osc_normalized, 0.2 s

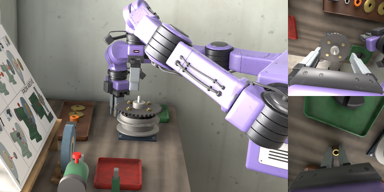R 675 -165 13, -1 0 -100, -84 55 1, 20. L 551 -52 172, 0 0 -100, 45 -89 0, 94. Camera -103 1227 585, 42 -86 -30, -89 -45 6

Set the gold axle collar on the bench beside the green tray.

[0.000, 0.000, 0.000, 0.000, 0.000, 0.000, 1.00, 0.000, 0.000, 0.000, 0.000, 0.000, 0.000, -1.00]
